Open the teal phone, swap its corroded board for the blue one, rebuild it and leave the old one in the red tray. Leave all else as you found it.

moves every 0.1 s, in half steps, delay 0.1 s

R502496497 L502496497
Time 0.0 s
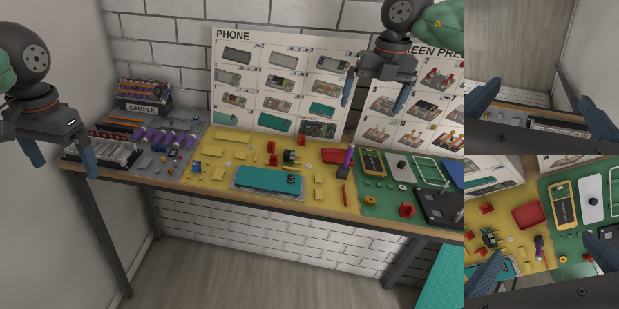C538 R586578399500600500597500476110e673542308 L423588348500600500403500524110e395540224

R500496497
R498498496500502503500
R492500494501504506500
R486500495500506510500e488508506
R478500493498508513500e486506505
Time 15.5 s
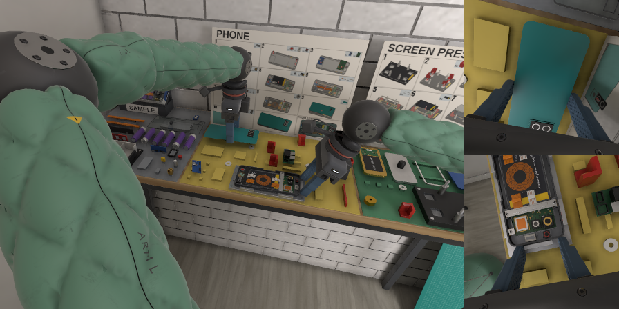C538 R548619372462592508521500598047e681582313 L503618425500600500521500598076e448531313

L500508497
L500500497
L498500496500500500516
hold
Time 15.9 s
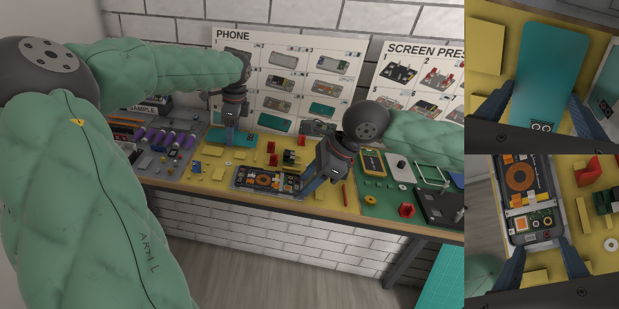C538 R548619372462592508521500598047e681582313 L503620425500600500521500598076e448532313

L498498499
hold
hold
hold
L502482494e518494513
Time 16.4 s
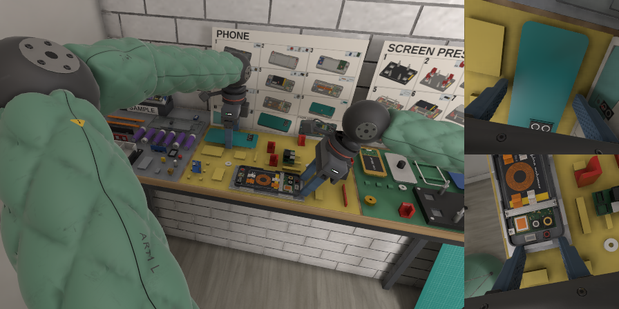C538 R548619372462592508521500598047e681582313 L503620425500600500521500598092e448532314

L505466486
L514454465
L522458441500500500460
L531470426500500500460
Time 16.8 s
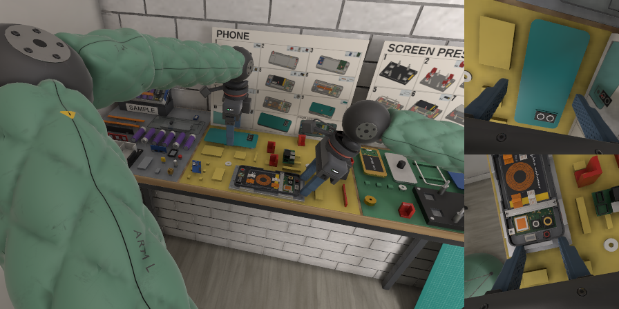C538 R548619372462592508521500598047e681582313 L505615421500600500521500598092e447528311

L538486413500500500465
L540498407
L540498405
L540498407
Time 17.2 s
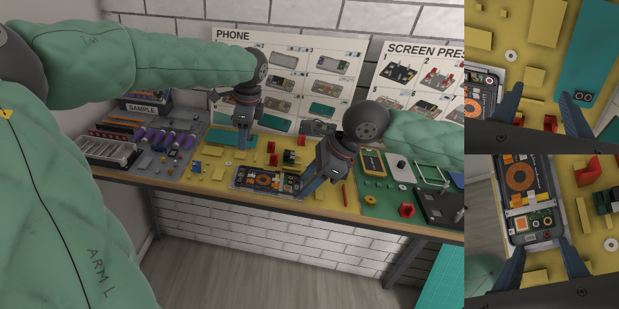C538 R548619372462592508521500598047e681582313 L513612402500600501521499598051e439523301

L541498406
L539498409
L534500418
L525506441
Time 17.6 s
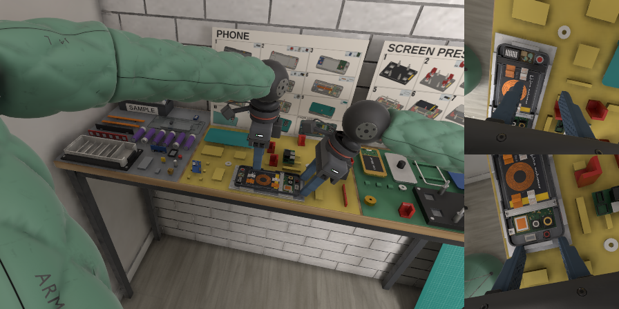C538 R548619372462592508521500598047e681582313 L522611382500600501521499598051e435520294

L515512461
L507508480
L500502493
L500498497
